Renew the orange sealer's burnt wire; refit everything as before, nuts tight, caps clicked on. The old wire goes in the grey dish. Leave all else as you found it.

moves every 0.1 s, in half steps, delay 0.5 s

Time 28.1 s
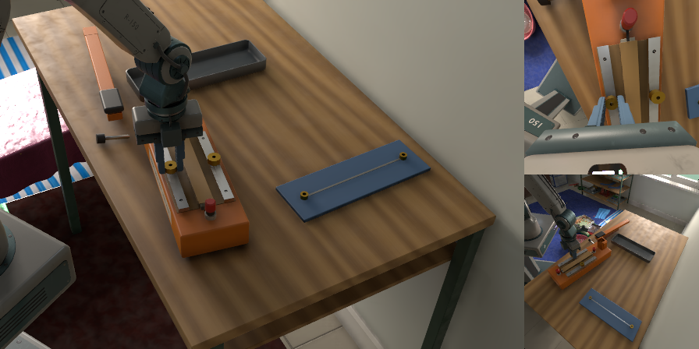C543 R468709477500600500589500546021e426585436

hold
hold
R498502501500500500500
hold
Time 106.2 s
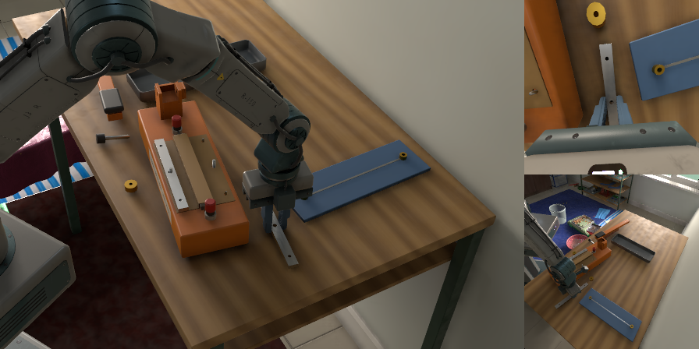C543 R515727460500600500595500531017e458607430

R498502501500500500510
R498502501500500500509
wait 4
R497494500
R497482500
R498460501
R497440503
R487428506
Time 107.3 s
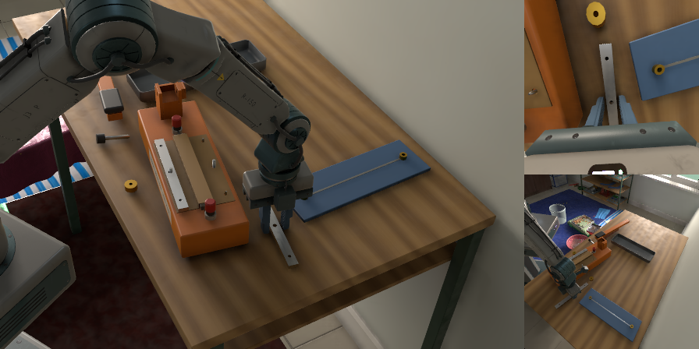C543 R515727460500600500595500531026e458607430

R469430511
R442442521
R418454531
R396460539
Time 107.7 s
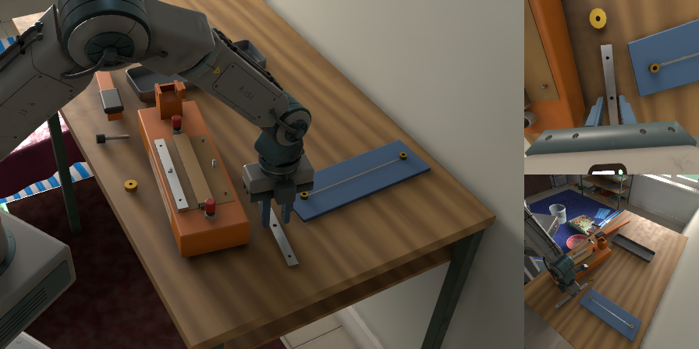C543 R515718460500600500595500531026e454603429

R386462543
R385462544
R391466542
R404470536
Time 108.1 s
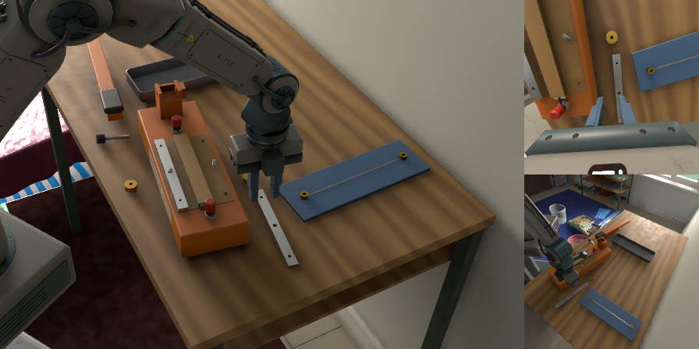C543 R505707463500600500595500531026e443594429

R418476531
R437488525
R453502519
R475524511
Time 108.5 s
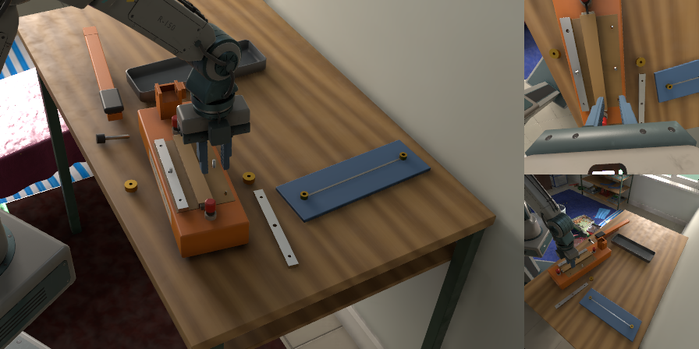C543 R483700471501600500595499531026e425585433

R488540505
R497540503
R498530501
hold
